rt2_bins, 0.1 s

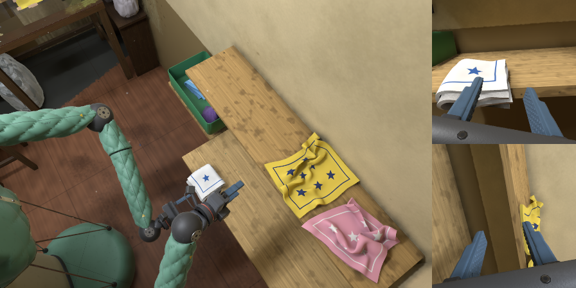R 802 -331 1123, 94 14 -31, 31 4 95, 50. L 688 -204 810, 100 1 0, 1 -96 -29, 56. Base. Camera 595 -554 2079, 23 37 -90, 84 -55 -2

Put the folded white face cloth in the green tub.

0 128 128 128 128 128 128 139 128 131 127 101 128 128 115 128 128 128
